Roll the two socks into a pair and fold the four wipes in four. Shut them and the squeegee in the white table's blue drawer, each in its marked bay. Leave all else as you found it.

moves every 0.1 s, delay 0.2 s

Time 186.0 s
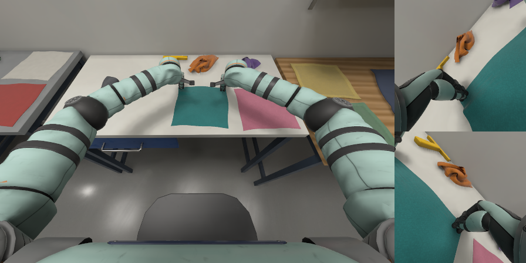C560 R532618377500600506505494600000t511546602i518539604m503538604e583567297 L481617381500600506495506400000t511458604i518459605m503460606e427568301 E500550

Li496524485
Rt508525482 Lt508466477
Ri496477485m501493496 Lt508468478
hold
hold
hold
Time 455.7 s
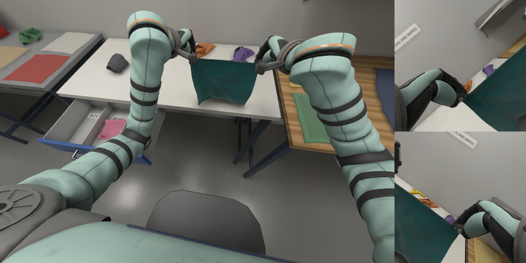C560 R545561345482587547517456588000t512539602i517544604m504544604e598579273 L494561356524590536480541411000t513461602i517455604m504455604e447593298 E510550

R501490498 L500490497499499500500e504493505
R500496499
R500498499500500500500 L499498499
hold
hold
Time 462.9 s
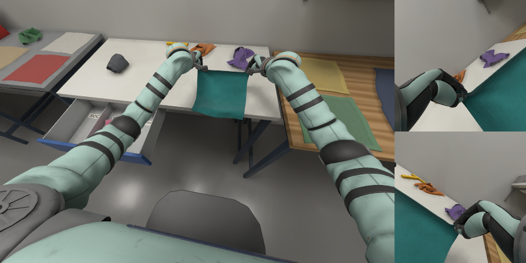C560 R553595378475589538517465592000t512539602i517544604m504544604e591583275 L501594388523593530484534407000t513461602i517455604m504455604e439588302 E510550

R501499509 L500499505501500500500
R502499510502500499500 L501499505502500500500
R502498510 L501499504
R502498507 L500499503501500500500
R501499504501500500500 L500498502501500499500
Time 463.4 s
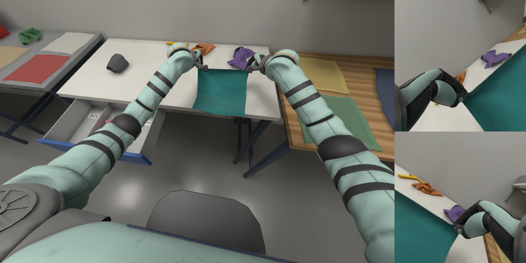C560 R554595383476589539516464592000t512539602i517544604m504544604e589581278 L501595391523592532483536408000t513461602i517455604m504455604e440587303 E510550

R500498502
hold
hold
R500498498
R500498497 L499499498
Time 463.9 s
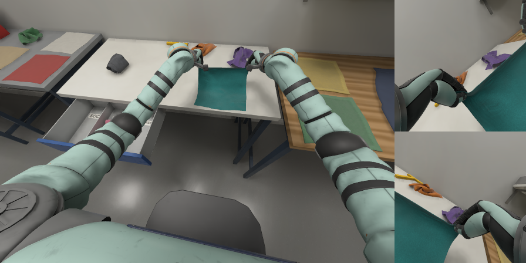C560 R555595386476588540516463591000t512539602i517544604m504544604e587580279 L502595392524591533484537409000t513461602i517455604m504455604e440587303 E510550

R499498492501501500500 L499499494502500500500
R498499485503500500500 L498499488503500500500
R497500477504500499500 L497499481504500500500
R496500473505500499500 L496499477505500499500
R496502471507500499500 L496502476507500499500
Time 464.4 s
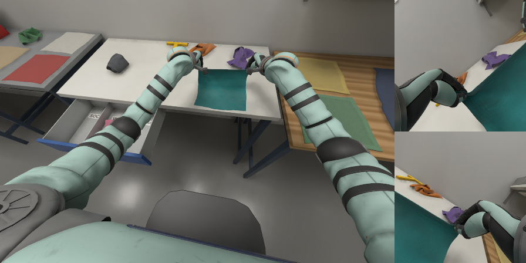C560 R554595382476587543516460590000t512539602i517544604m504544604e589583276 L501595389524590536484540410000t513461602i517455604m504455604e439589301 E510550

R496505471509500498500 L496505476509500498500e486519483
R496508472511500498500 L496508477510500498500
R496510473512500498500e504524471 L496510478512500498500
R496512473513499498500e501524469 L497513478513500498500
R497514474513499498500e495527466 L497514478514500498500
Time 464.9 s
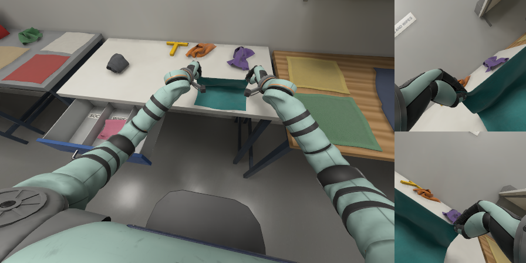C560 R552598367479580557515445582000t512539602i517544604m504544604e593596263 L499598377526583550485555417000t513461602i517455604m504455604e431600292 E510550

R497516475514500498500e489528465 L497515478514500498500
R497517476515500498500 L497517479514500497500
R497518477514500498500 L497518481514500497500
R497518479513500497500 L497518482514500498500
R497515484511500498500 L497515486511500498500
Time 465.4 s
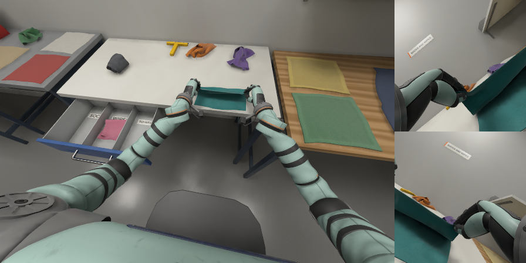C560 R550606355482563576512425565000t512538602i517544604m504544604e589610244 L498606366530565569489575435000t513461602i517455604m504455604e427612275 E510550

R498511490508500499500 L498511490508500499500
R499506495504500499500 L499506495
hold
hold
hold
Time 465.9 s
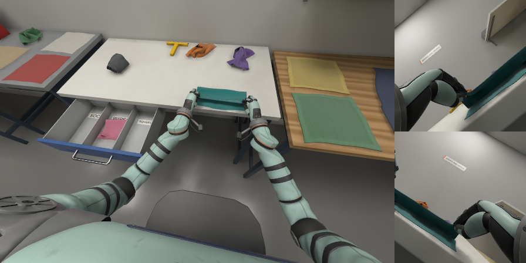C560 R549613349483552584510416554000t512538602i517544604m504544604e576620231 L497613361532554578490584446000t513461602i517455604m504455604e431619261 E510550

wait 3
R501498499
L500498500
hold
R500498499
L499498499
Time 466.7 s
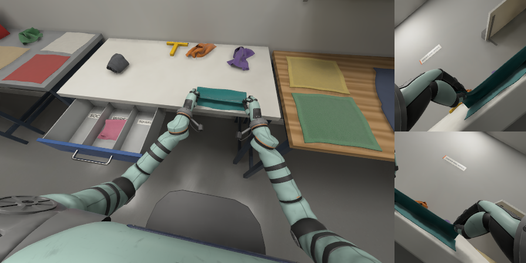C560 R549613349484552584510416554000t512538602i517544604m504544604e576620231 L497612361531554578490584446000t513461602i517455604m504455604e431619261 E510550

Le491496508
L500498499e478488520
Le470481530
Le470477534
Le473473535
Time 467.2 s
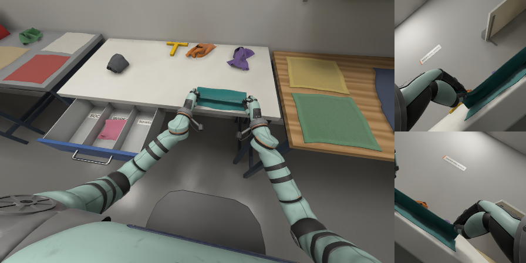C559 R549613349484552584510416554000t512538602i517544604m504544604e576620231 L497612361531554578490584446000t513461602i517455604m504455604e427617265 E510550

Le478469535
Le483468534
Le490478523
hold
L500498499
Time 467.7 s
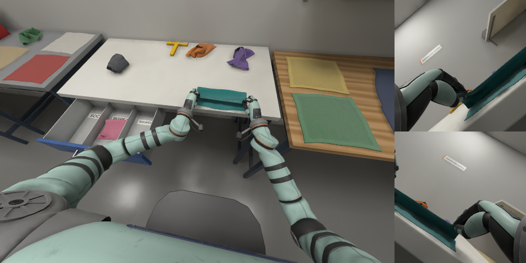C560 R549613349484552584510416554000t512538602i517544604m504544604e576619230 L497612361531553579491584447000t513461602i517455604m504455604e414602283 E510550

hold
hold
R500501496 L499501496501500500500
R499504493501500500500 L498504493
R499505491502500500500 L498504492501500500500
R499504492 L499504492
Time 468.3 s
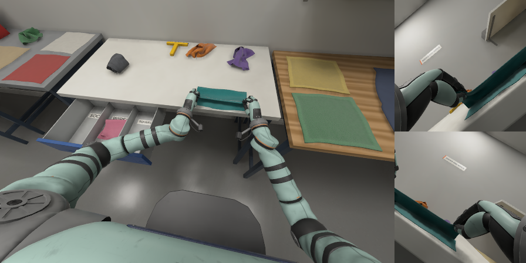C560 R549613348484552584510416554000t512538602i517544604m504544604e576620230 L497613361531553578490584447000t513461602i517455604m504455604e413600285 E510550

R499502495 L499502495501500500500
hold
hold
hold
Ri500490496 L500498499t502489495
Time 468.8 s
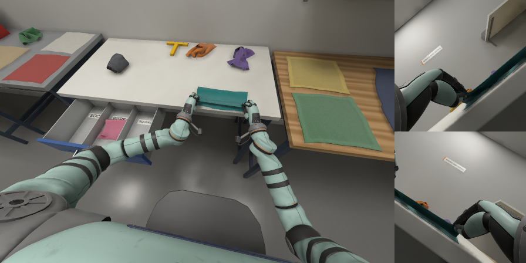C560 R549615346484551585510415552000t512538602i517544604m504544604e572621226 L497615358532552579491585448000t513461602i517455604m504455604e412602283 E510550

R501497499t502507497i500493497m500499499 Lt501494497i500506498m500501499
R501497500499500500500t501498501i501500500m500503501 L500497500499500500500t501503501i500499500m500498501
R500497500498500500500t501492502i501505501m500505501 L500496500498500500500t500509502i500495501m500495501
R500496500t501488502i501509501m500508501 Lt500512502i500492501m500492501
R500496500499500500500i500506501m500504501 L500497500499500500500t500510502i500494501m500496501
Rt500493500i500506500m500505500 L500497500t500507501i500495501m500496501
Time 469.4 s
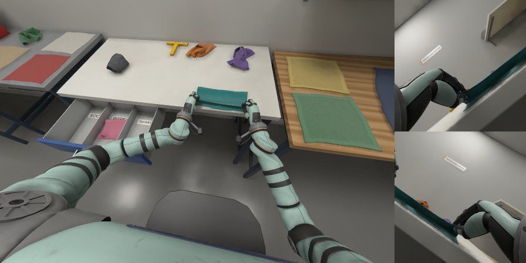C560 R549615346484552584510416554000t512535603i518546605m504547604e574621227 L497615358532554578490584446000t513465603i518453605m504453605e412601283 E510550

Rt500497500i500503500m500503500 L500498499499500500500t500503500m500498500
R500498499m500502500 L500498499i500499500
hold
hold
hold
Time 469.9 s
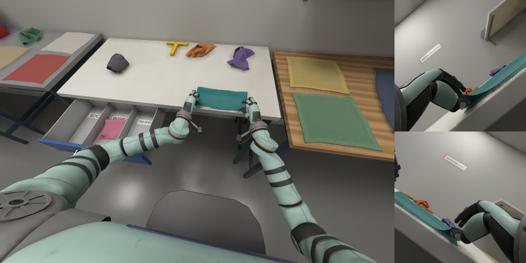C560 R549614346484553583510417555016t513525604i518554605m504554605e576620228 L497614359531555577490583445016t513475604i518446606m504447605e412601283 E510550

hold
hold
L501499499
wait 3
R504498498498500500500t500499500m500501500 L496498500499500501500i500499500m500499500
R508498497497500501500t500498500i500501500m500502500 L492498500498500501500t500502500i500498500m500498500
R511497497496500501500 L489497500496500500500
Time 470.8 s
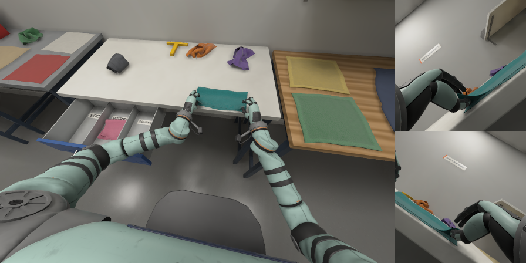C560 R549614346484553583510417555016t513525604i518554605m504554605e576620228 L497614359532555577490583445016t513475604i518447605m504447605e412601283 E510550

R513496497496500501500t500497500i500503500m500503500 L486496501496500500500t500503500i500497500m500497500e487489503
R514494496496500501500 L486495501496500501500e487488504
R513493496496500501500t500497500i500503500m500502500 L487493500495500501500t500502500i500497500m500497500
R511492496496500500500t500497500i500503500m500503500 L488492499495500501500t500503500i500497500m500497500
R510491495496500500500e523487504 L489491498496500501500
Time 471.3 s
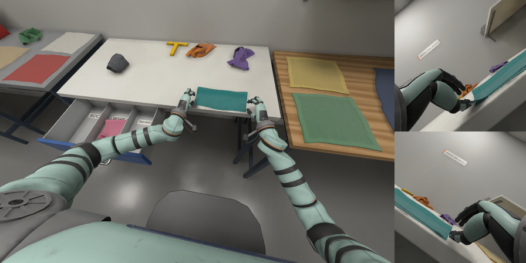C560 R555613345483558579511421561022t513522604i518556605m504557605e587616228 L491613359531560574489579440022t513478604i518444605m503443605e406597284 E510550

R508492495497500501500t500497500i500503500m500503500 L492492497t500503500i500498500m500498500
R505494497498500501500 L495493497498500500500
R502496498m500501500 Li500499500m500499500
hold
hold
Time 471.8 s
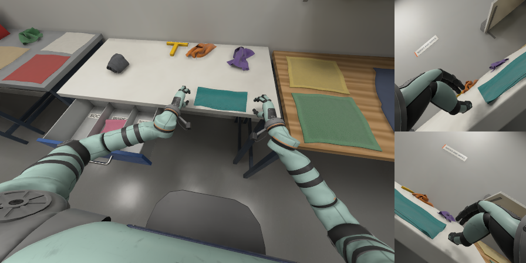C560 R560610343482563575512425566029t512519604i518560605m504561605e597611229 L486610359530566569488574434028t512481604i518440605m503440605e401593284 E510550

R496495503498498498500t500498500i500501500m500501500 L499497496t500501500i500499500m500499500
R493492507496496496500t500497500i500503500m500503500 L499496493501501500500t500503500i500497500m500497500
R491490510494494495500t500496500i500504500m500504500 L500496490501501499500
R489489512492493495500t500498500i500502500m500502500 L500495488501501499500
R488489513492492494500t500495500i500504500m500504500 L500495488502501499500t500503500i500498500m500498500
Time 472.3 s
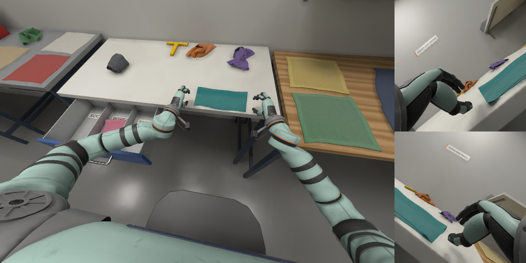C560 R558609345482566573508427568033t512517604i518562605m504562605e600608233 L485609357530566569488575434031t512482604i518439606m503439605e400593283 E510550

R487490513492492493500t501497500i500502500m500502500 L500496488502501498500i500498500m500498500
R487491512492492493500t501494500i500506500m500506500 L501497487t500503500i500497500m500497500
R487492511492492494500t500498500i500502500m500502500 L501498487501501499500
R487493510492492494500t500494500i500506500m500506500 L501497488502502499500t501503500i500497500m500497500e497500497
R487494509492493494500t500498500i500502500m500502500 L501498488e497499498
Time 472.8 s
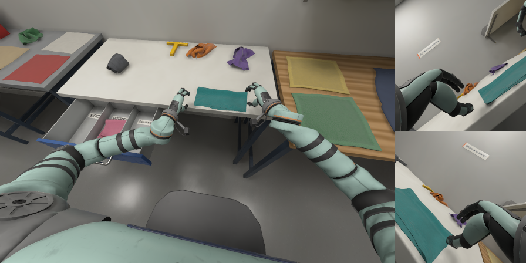C560 R552605352481578559490438578043t513511604i518567606m503567605e608593250 L485608351533563570489576436039t512486604i518435606m503435605e398595279 E510550

R487495509491493494500t500494500i500506500m500506500 L502498488501501499500t500504500i500497500m500497500
R487495508491492494500t500498500i500502500m500502500 L502498489501501498500t500502500
R486496507492491494500t500493500i500506500m500506500 L502499489502502498500t500503500i500497500m500497500
R485497506493490494500t500498500i500502500m500502500 L502499488502502499500
R485498505493489494500t500494500i500506500m500506500 L503500488503502499500t500503500i500497500m500498500
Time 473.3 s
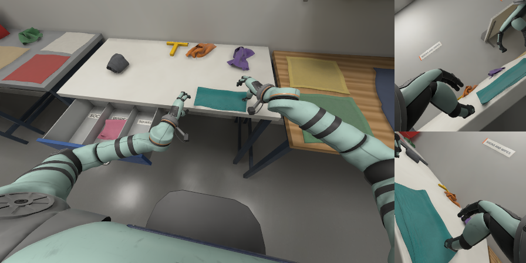C560 R544603357483589543472454584056t513505604i518573606m503573605e609578264 L486607345536561571489578438046t513490604i518431606m503431605e397596277 E510550

R484500504492488494500t500498500i500502500m500503500 L505502487504502498500m500498500
R483502505492488494500t500494500i500506500m500506500 L506504486504502498500t500503500i500498500m500498500
R483503505493488494500t500497500i499502500m500503500 L506504486504502498500i500498500m500498500
R483505505493488495500t500495500i499505500m500505500 L506505487503502498500t500502500m500498500
R483506505493487495500m500503500 L507505487503502498500t500502500i500498500m500498500e504505496
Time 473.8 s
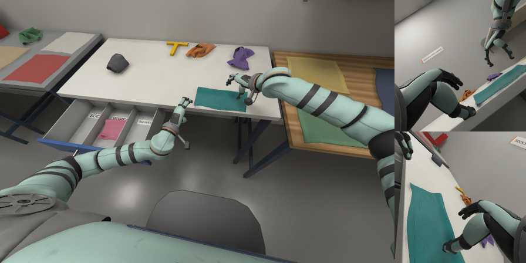C560 R536604360487596526449471581068t513499604i518580606m503580605e604564276 L489609338541555573489582444053t513493604i518428606m503428605e397599272 E510550

R484507504493487494500t500496500i500504500m500504500 L507505488504502498500t500502500m500498500e504505497
R486508503493488494500t500497500m500503500 L506505489504502498500t500502500i500498500m500498500
R488509502493488494500t500496499i500503499m500504500 L505504491504502498500t500502500m500498500
R491508501494488495500 L504503493504502498500t500502500i500498500
R495510500495490496500t500497499i500504499m500503500 L502501496503502498500
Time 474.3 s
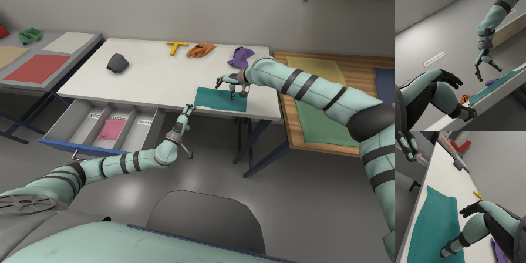C560 R528609363493599510429488569080t512493604i517585606m503586605e592560285 L492612332545549575491586450058t513496604i518425606m503425605e398602269 E510550

R498512500496493497500 L501499498
R499513499
R500512499 L500499499
R501507499
hold
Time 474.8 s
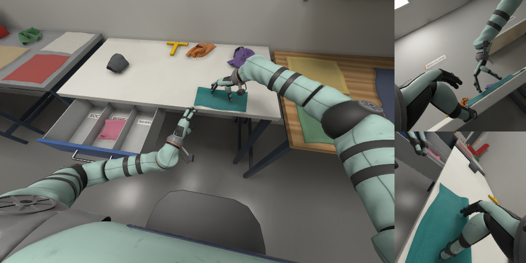C560 R525616363498600501418498558081t512489603i518589604m503589606e582563289 L493613330548544576492588453062t512498604i518423606m503424605e399603268 E510550

hold
hold
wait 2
R501499500500506500500
R501499503500512500500e501493501
R502498506500515500500
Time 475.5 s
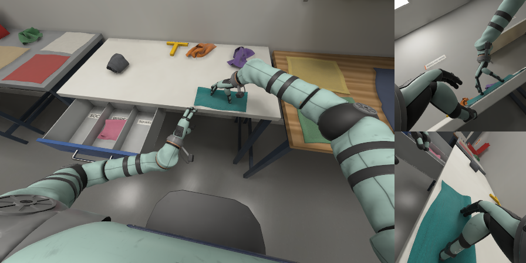C560 R525618363498600501418498558081t512489603i518589604m503589606e582564288 L493613330548544576492588453062t512498604i518423606m503424605e399603268 E510550

R502498508500516500500
R502498509500515500500
R503498509500515500500
R502498507501516500500
R502498505501516500500
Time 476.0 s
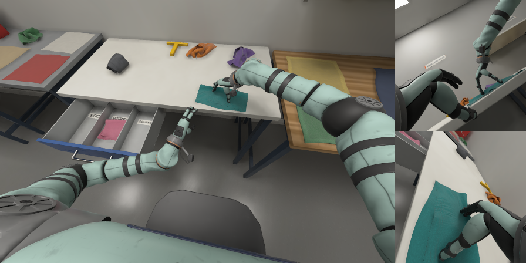C560 R526618367499600501437499577081t512489603i518589604m503589605e581560290 L493613330548544576492588453062t512498604i518423606m503424605e399603268 E510550

R502498503500515500500
R501498503500515500500
R501498502500516500500
R501498501500516500500
R501498501501516500500
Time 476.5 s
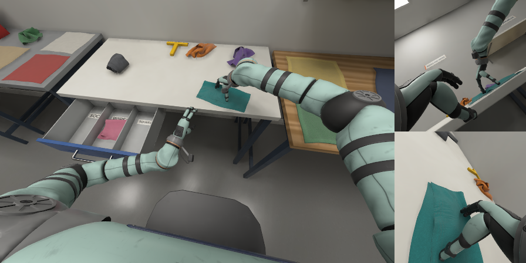C560 R527618371499600501462498593081t512489603i518589604m503589605e579557291 L493613330548544576492588453062t512498604i518423606m503424605e399603268 E510550

R501499501501515500500
R501499500500515500500
R501498498500516500500e489496504
R500498497500516500500
R500498496500515500500
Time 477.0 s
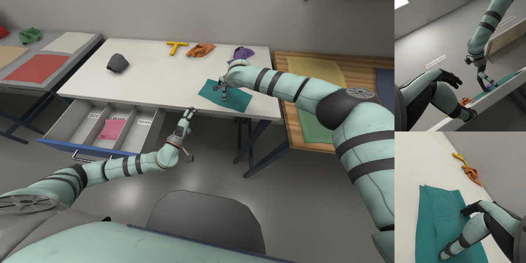C560 R527618372499600502491498600081t512489603i518589604m503589605e576556292 L493613330548544576492588453062t512498604i518423606m503424605e399603268 E510550

R500499496500515500500
R500498495500516500500
R501498495500516500500
R500499494500515499500
R500499494500515499500
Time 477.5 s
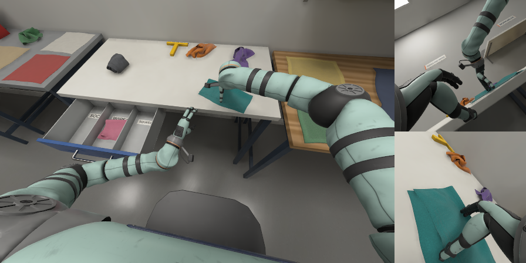C560 R527618371500600502522498598081t512489603i518589604m503589605e571555293 L493613330548545576492588453062t512498604i518423606m503424605e399603268 E510550

R500498495500516500500
R500498494500516500500
R500498493500515500500
R500498494500511500500
R500498496500508500500
